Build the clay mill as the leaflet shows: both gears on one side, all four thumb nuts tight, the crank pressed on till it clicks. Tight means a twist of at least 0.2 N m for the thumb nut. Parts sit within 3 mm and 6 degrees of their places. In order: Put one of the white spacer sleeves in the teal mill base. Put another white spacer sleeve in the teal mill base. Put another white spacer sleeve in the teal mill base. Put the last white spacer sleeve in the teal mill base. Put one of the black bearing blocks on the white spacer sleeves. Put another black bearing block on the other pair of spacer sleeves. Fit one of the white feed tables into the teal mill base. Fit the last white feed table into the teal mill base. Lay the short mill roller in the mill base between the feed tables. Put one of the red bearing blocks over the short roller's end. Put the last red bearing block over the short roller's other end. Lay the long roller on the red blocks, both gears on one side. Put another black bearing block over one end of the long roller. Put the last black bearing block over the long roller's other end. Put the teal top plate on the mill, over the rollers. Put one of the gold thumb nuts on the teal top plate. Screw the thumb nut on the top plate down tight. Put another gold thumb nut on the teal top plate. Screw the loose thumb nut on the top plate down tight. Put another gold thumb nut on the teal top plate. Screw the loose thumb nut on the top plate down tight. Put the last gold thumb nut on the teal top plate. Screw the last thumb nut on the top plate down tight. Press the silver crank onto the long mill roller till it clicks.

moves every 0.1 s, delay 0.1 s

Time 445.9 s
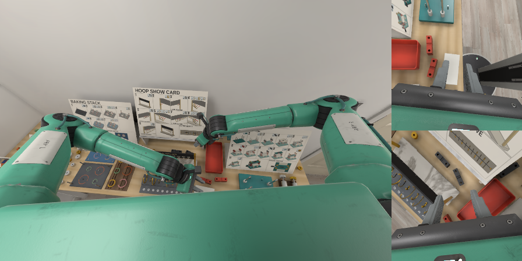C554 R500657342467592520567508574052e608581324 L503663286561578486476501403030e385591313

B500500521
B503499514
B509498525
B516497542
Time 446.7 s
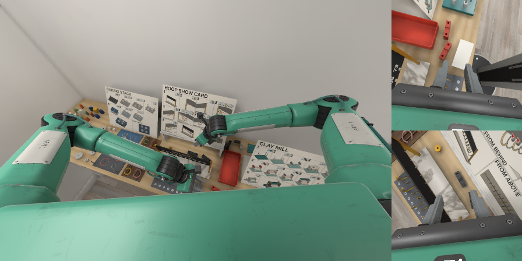C555 R500658341467592520567508574052e608581323 L503663285561578486476501403030e385591312

hold
hold
hold
hold
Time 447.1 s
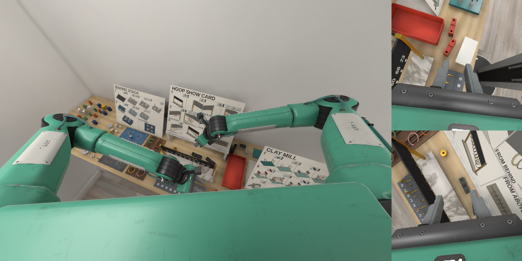C554 R500657342467592520567508574052e607581325 L503663285560578486476501403030e384591314

hold
hold
hold
hold
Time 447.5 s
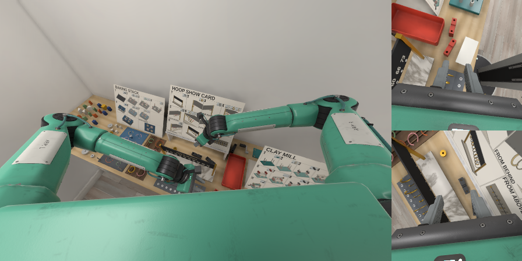C554 R500657342467592520567508574052e607581324 L503663286560578486476501403030e385591313

R501499498500501500538
R504504498499509499500
R507510498498518499500
R511516496497526499500
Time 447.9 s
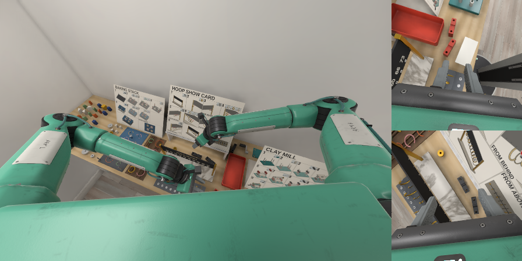C554 R501659342470593523576508565090e607584324 L503663286560578486476501403030e385591314

R515519495496532498500e497522494
R516520495495535498500e495522494
R515519495495535498500e495523493
R516520494495535497500e494523493
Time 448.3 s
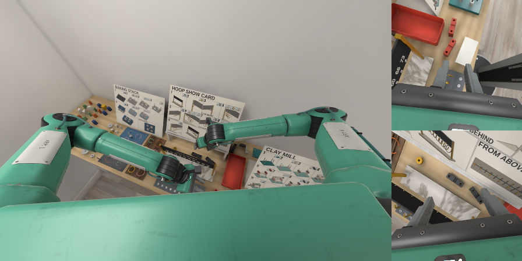C554 R508669340487595527599509514090e606593320 L503663286560578486476501403030e385591314

R516521494496536497500e493522493
R516521493496536497500
R515519493495535498500
R515519493495535498500
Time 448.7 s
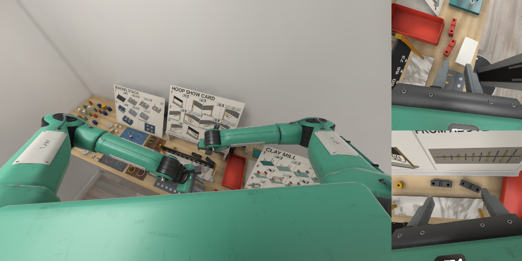C554 R514677337502597523595505468090e604603317 L503663286560578486476501403030e385591314

R515518493496533498500
R512515493497527498500e496514494
R508511495498520498500
R504505497499510499500
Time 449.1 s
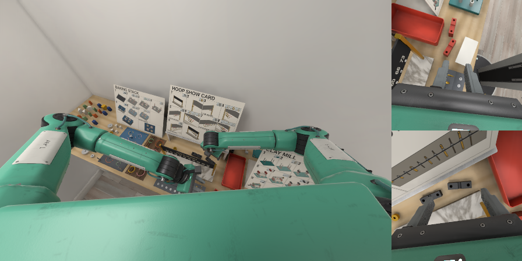C554 R520684335513598515573500432090e602609313 L503663286560578486476501403030e385591314

hold
R500499498500500500500
hold
R499498499500498500460 L498500499
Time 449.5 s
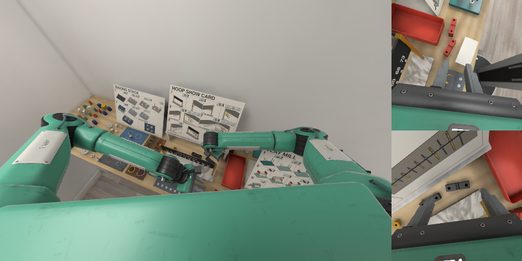C554 R520684335513598514573500431088e602610313 L503663286560578486476501403030e385591314

R498492499499490500460 L487500498
R497483498499481500463 L474499497
R495474498499472500500 L461499496e466479484
R493469496499465500500 L452500495e461472480
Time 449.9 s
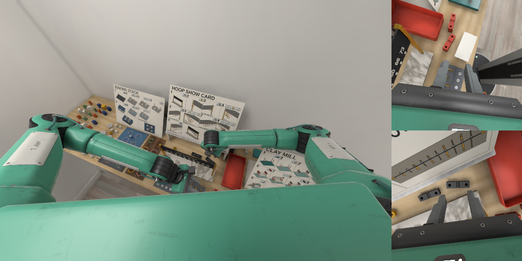C554 R518676335508598516591499458040e604605315 L490663285561578486476501403030e375587309

R494467496498462500500 L448500494e456473472
R494467496498462500500 L451500495e455482463
R494467496498462500500 L461499496e463488464
R494467496498462500500 L472500496e475492472
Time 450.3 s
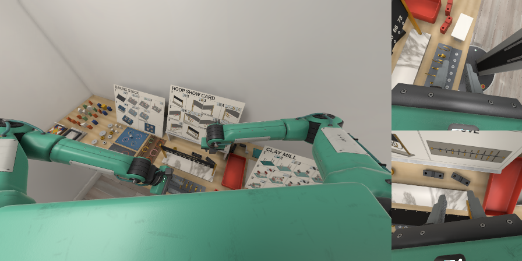C554 R516662334499599516599499513040e608593320 L472663283561578486476501403030e357579294

R495467496498462500500 L486500497
R495468496498462500500
R495468496498462500500e504470508
R495468496499462500500
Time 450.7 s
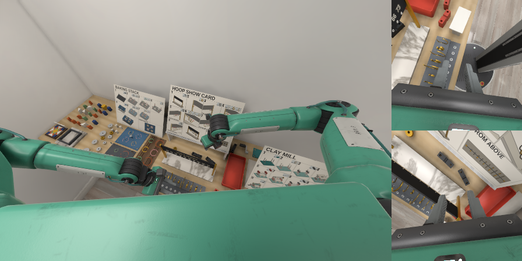C554 R513650332492599512581499558040e609581323 L469663283561578486476501403030e354578291

R495467495499462499500 L501499499
R495466494499462499500
R495466494499462499500
R496468495500462499500
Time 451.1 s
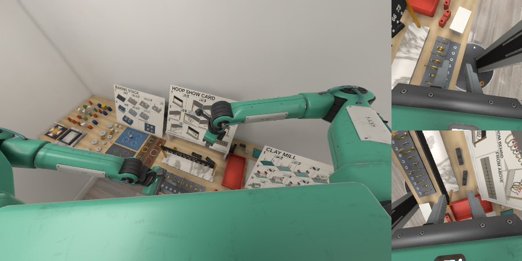C554 R511635330489599504531499595040e610570326 L469663283561578486476501403030e354578291

R496468496500462499500e494474506
R496467495500462498500
R496467495500462498500
R496469495499461499500
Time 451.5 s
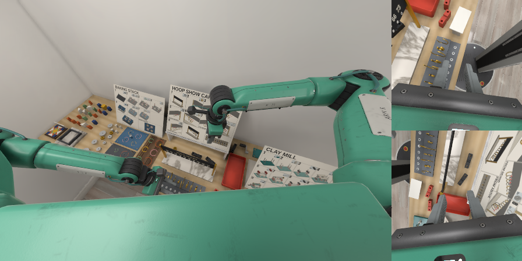C554 R509623329490600500483499598040e607560328 L469663283561578486476501403030e354578291

R495475495499461499500
R494483496500462499500
R492494497501462499500
R489504498502462499500e483501509
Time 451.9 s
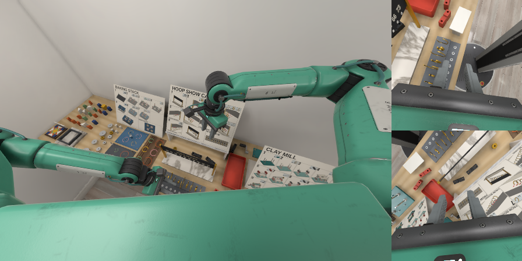C554 R507615328493600495432499574040e603556330 L469663283561578486476501403030e354578291

R487515498502462500500e481504509
R486522498501462500500
R486526498501462500500
R485527498502462501500
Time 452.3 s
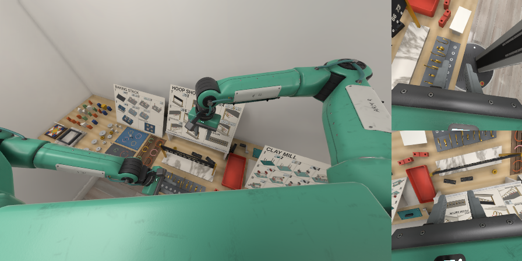C554 R500625327497600494402499519040e595559334 L470663283561578486476501403030e354578291

R485528498502462501500
R485528499502462501500
R485528499502462501500e479509506
R485527499502462501500e479509505
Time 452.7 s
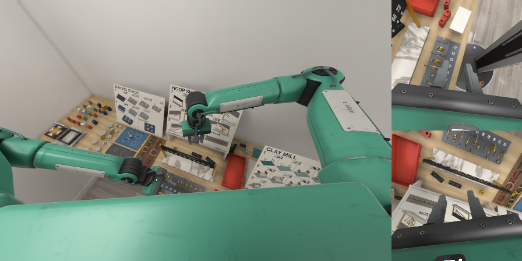C554 R493637327499600496407498464040e586565337 L469663283561578486476501403030e354578291

R485527499502462501500e479511504
R485528498502462501500
R486528499502462500500
R486526499502464500500
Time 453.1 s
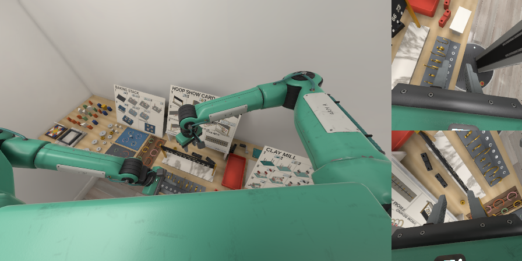C554 R486650327501600498440499420040e577570338 L470663283561578486476501403030e354578291

R488521499502470501500
R492515499501478501500 L501499499
R497507499501488501500
hold
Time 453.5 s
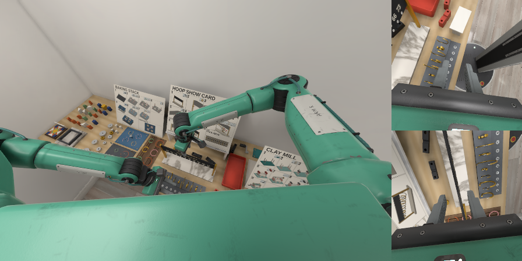C554 R483656327500600499464500407040e571573339 L470663283561578486476501403030e354578291

hold
hold
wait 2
L502500499
L503500499
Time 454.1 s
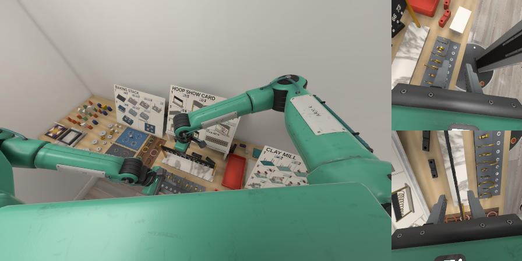C554 R483656327500600500464500407040e571573339 L470663283561578486476501403030e354578291

hold
hold
hold
R501513499
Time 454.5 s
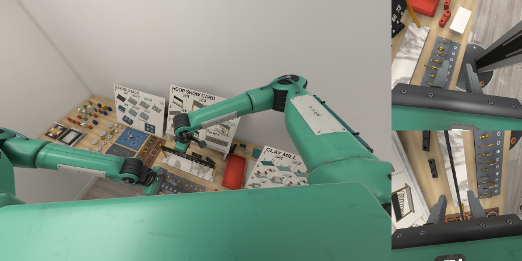C554 R483656327500600500464500407040e571573339 L470663283561578486476501403030e355578291

R502527500
R502533500
R501531500501500500500
R501529499
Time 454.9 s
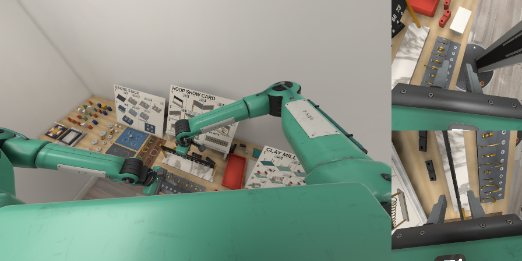C554 R483668327500600500464500407040e570580338 L470663283561578486476501403030e355578291

R501524498
R501514499
R501505499
hold
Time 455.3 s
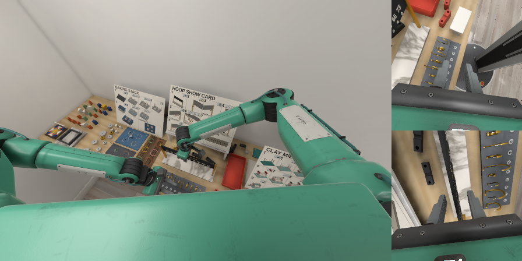C554 R483675327500600500464500407040e569584337 L470663283561578486476501403030e355578291

hold
R501498499500500500460
hold
R501499499
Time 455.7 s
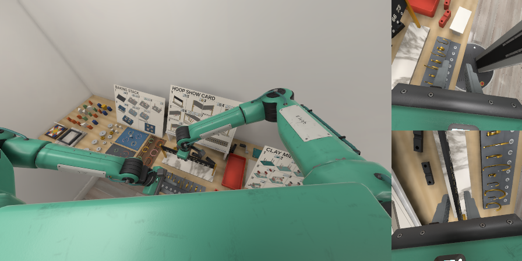C554 R483675327500600500464500407004e569584337 L470663283561578486476501403030e355578291

hold
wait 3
R501497499
R501494499
R501491499
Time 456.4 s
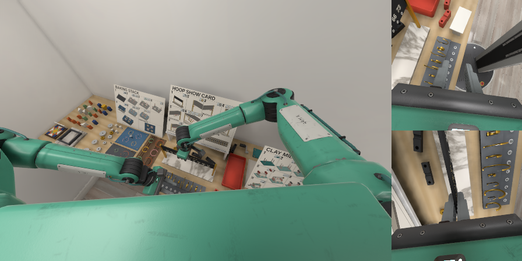C554 R483675327500600500464500407004e569584337 L470663283561578486476501403030e355578291

R501489499
hold
hold
R501491499
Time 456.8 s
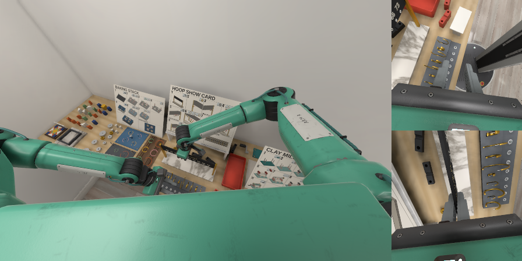C554 R483673327500600500464500407004e569583337 L470663283561578486476501403030e355578291

R501491499
hold
R501496497
R499495492
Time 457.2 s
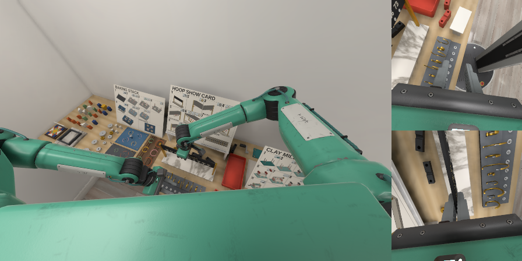C554 R483673327500600500464500407004e569582337 L470663283561578486476501403030e355578290

R496495487
R495495483
R496496484
R497498487
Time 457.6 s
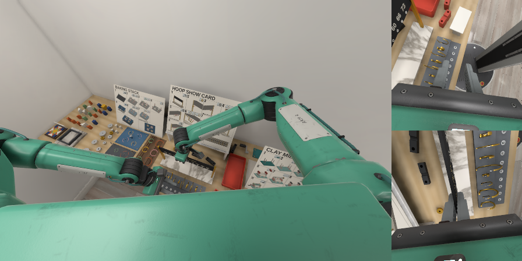C554 R481672321500600500464501407004e567583337 L470663283561578486476501403030e355578290

R497499490499499500500
R499501494
R500502498
hold
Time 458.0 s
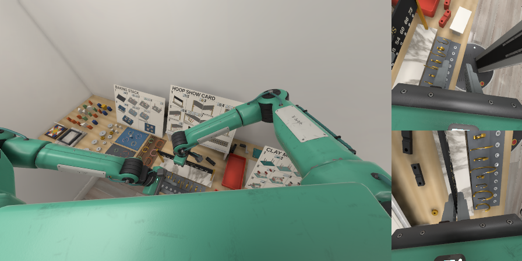C554 R480675319500600499465500407004e565585336 L470663283561578486476501403030e355578291

R502501499501500500536
hold
hold
hold
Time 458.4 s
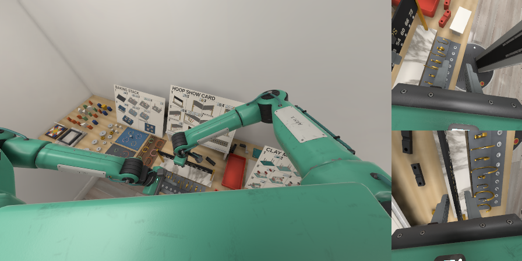C554 R480675319500600500465500406040e565585337 L470663283561578486476501403030e355578291

R501498499
R501489499
R501478498
R501470498
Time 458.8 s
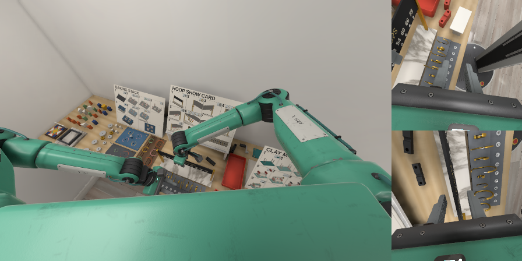C554 R480669319500600500464500407040e566583337 L470663283561578486476501403030e355578291

R501467499
R501470499
R501476498
R502487499
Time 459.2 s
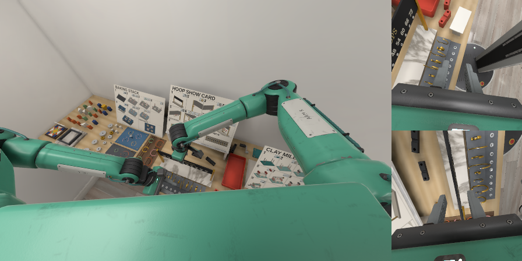C554 R480658319500600500464500407040e567576339 L470663283561578486476501403030e355578291

R501495499
hold
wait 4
R502500499
hold
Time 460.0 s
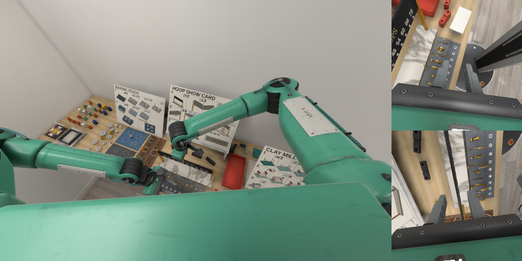C554 R480658319500600500464500407040e567575339 L470663283561578486476501403030e355578291

hold
hold
R501494499499509500540
R501488499499520499540
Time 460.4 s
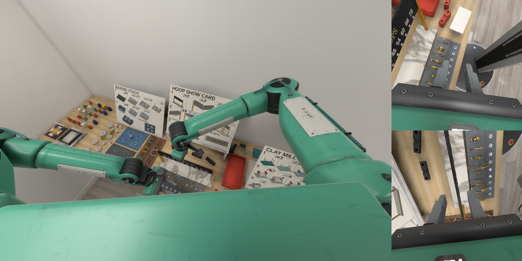C554 R480656319500600499456500410053e567575339 L470663283561578486476501403030e355578291

R502484499499528498540
R502481498498533498527
R502480498498536499500
R501480498498537499500
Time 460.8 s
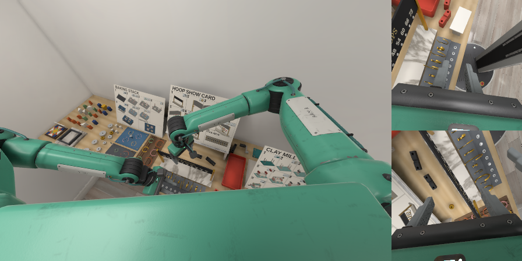C554 R481649319502600496419499441091e569575339 L470663283561578486476501403030e355578291

R502482500498537499500
R502483501498537499500
R504487504497536499500
R506490507497536500500
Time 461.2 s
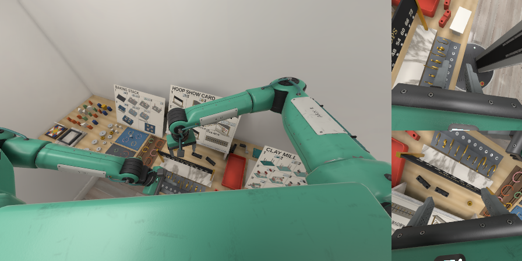C554 R481643320500600492401499485091e572575338 L470663283561578486476501403030e355578291

R508494510498537501500
R509497513498537502500
R510499514498536502500
R510499515498536502500
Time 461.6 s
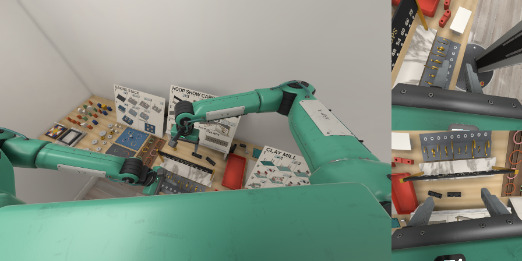C554 R484642326494599490408498538091e580577336 L470663283561578486476501403030e355578291

R510499516498537501500
R510499516498537501500
R509499516498536502500
R510499516498536502500
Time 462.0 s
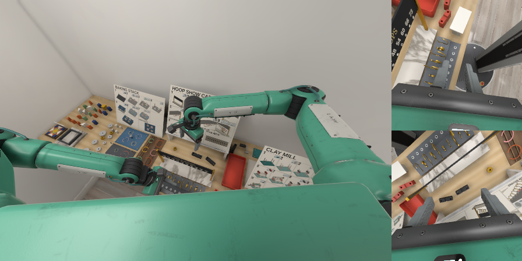C554 R488641333487599492441498581091e588580334 L470663283561578486476501403030e355578291

R509500515499537502500
R509503514499537502500
R507506511500536502500
R505509509500536502500
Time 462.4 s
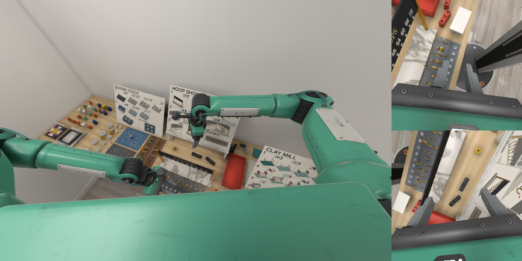C554 R491643339482598499491499600091e594583331 L470663283561578486476501403030e354578291

R503513506501537502500
R502516504502537502500e501514495
R502518502503537502500
R502518501503536501500
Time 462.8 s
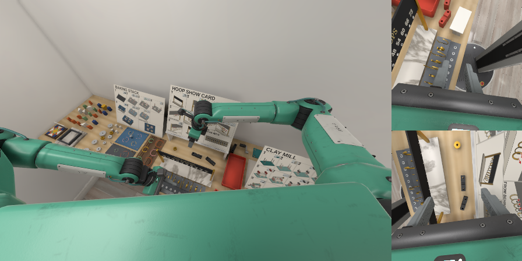C554 R492650342482598512544498590091e595589328 L470663283561578486476501403030e354578291

R502519501503536501500
R501519501503537502500
R502519500503537502500
R503518500503537501500
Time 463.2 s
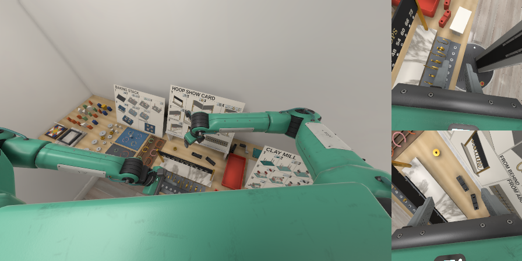C554 R493659343491596525587496549091e592600325 L470663283561578486476501403030e354578291

R503518501503537501500
R502519500503537502500
R503519500503537502500
R503519499503536502500
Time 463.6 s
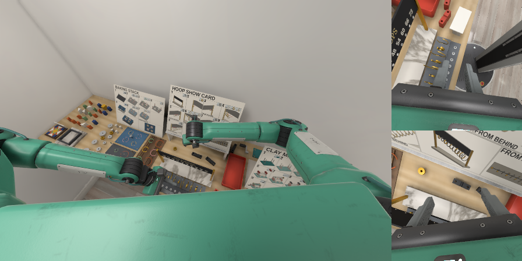C554 R494666343502596530600497502091e586611321 L470663283561578486476501403030e355578291

R504522499503535501500
R506527499502532501500e486514494
R508534500502522501500e494504499
R511538502501511501500e501505496
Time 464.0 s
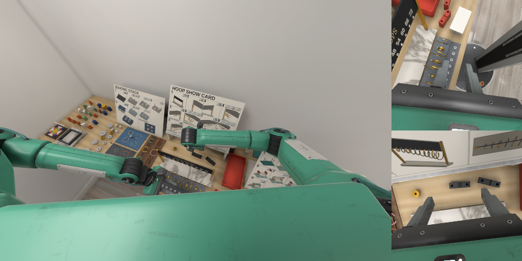C554 R496678344513595529591500459091e581617318 L470663283561578486476501403030e355578291

R511537501e503509492
R510530500
R506516500
R502505499
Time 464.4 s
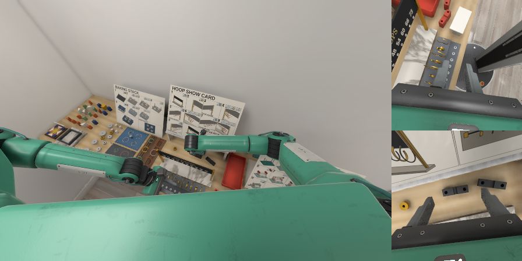C554 R499691344514595529590500457091e582620315 L470663283561578486476501403030e354578291

hold
hold
hold
hold
R500511500
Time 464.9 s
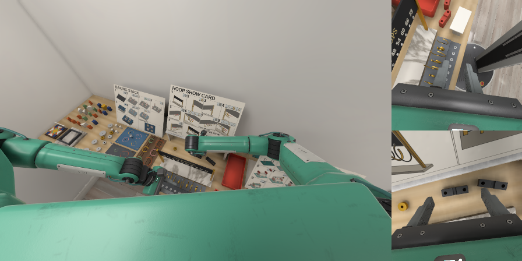C554 R499691344514595529590500457091e582620314 L470663283561578486476501403030e355578291

R499523501
R498529501501499500500
R498529502
R498526501
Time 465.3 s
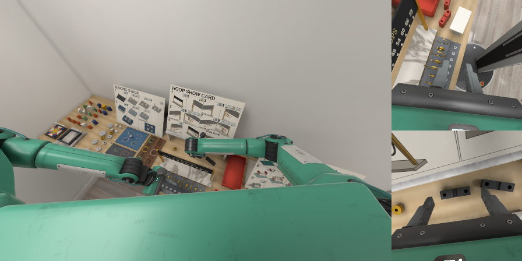C554 R498702345514595530591500458091e579624312 L470663283561578486476501403030e355578291

R499521501
R500513500
R500506500
hold
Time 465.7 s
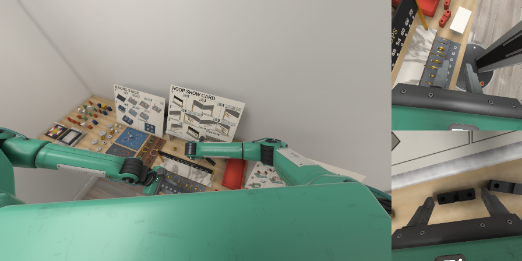C554 R498709346514594530591500458091e576626311 L470663283561578486476501403030e355578291

hold
R501499499500500500460
R501499499500500500460
R501499499500500500460
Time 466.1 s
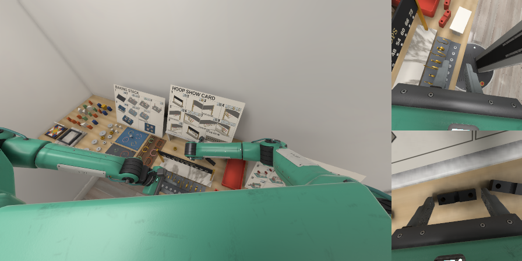C554 R498709346514595530591500458078e576626311 L470663283561578486476501403030e355578291

R501499499500500500460
R501499499500500500490
R500499499500500500490
R500499499500500500490
hold
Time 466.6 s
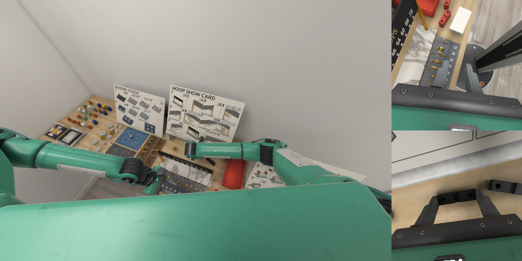C554 R497709346514595529591500458071e576626311 L470663283561578486476501403030e355578291

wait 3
R503484498
R504468496
R505457494e514485510
R508454491500500500500e516483510
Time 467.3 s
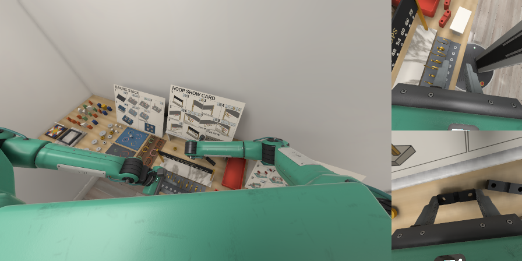C554 R498700345514595530591500458071e580623313 L470663283561578486476501403030e355578291

R511448487
R515445482
R520446476
R523452473e524479506
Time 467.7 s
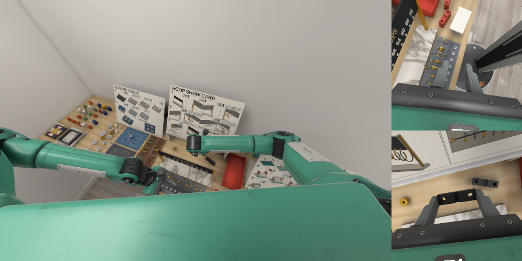C554 R503678339513594530591501458071e590616315 L470663283561578486476501403030e355578291

R524470472e522477507
R521488475e519486502
R513498484
hold
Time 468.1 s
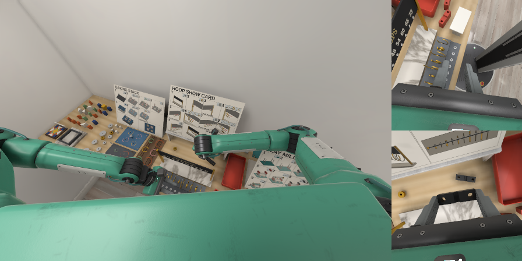C554 R512668328513594530591501458071e597610316 L470663283561578486476501403030e354578291

R501500498
hold
hold
hold
